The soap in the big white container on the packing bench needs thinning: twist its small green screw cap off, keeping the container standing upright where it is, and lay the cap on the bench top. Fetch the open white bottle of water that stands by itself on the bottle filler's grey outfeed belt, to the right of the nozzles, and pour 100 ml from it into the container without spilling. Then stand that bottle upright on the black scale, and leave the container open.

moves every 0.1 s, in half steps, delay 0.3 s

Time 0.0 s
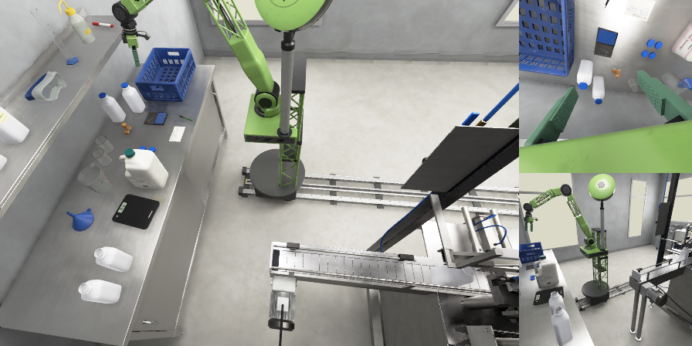C558 R315713571478597490536499407104e433604559

hold
B500500505
B500500516
B500500532
B500500547
B500500559
B500500567
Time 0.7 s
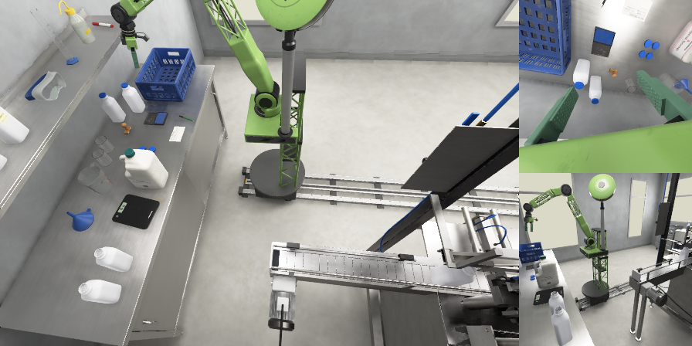C558 R314713562479597489541499409104e432604555

B500500570
B500500569
B500500564
B500500556
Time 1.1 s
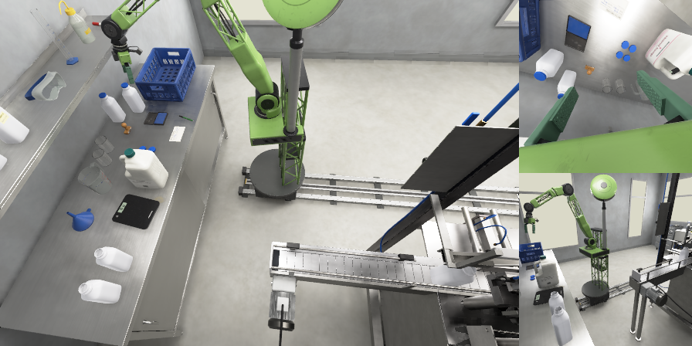C558 R314713524481597485557499418104e432604540

B500500544
B500500529
B500500513
hold
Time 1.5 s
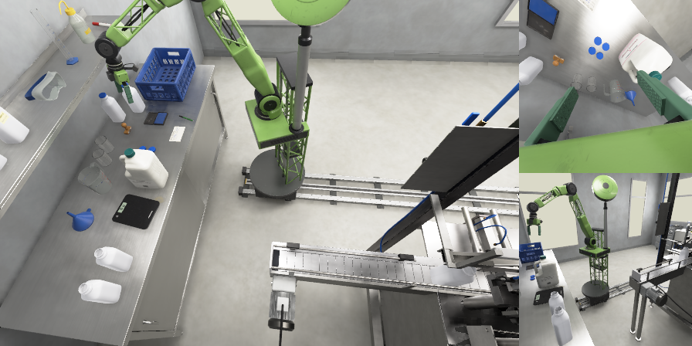C558 R321713491484597483570499429104e434604527

hold
hold
hold
R499508481500500497500
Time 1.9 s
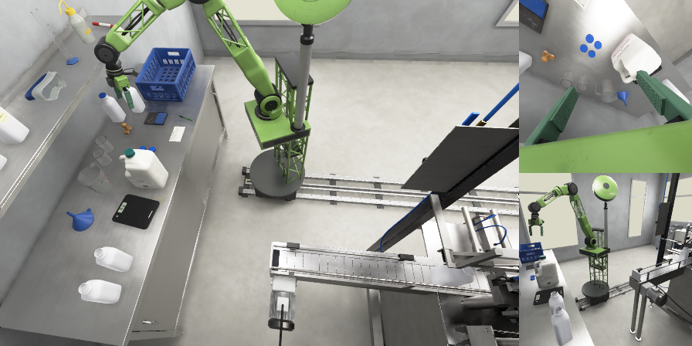C558 R322712487484597482572499430104e434604525

R496518461504500495500
R496532434507500493500
R498540415507502490500
R498542405507502490500
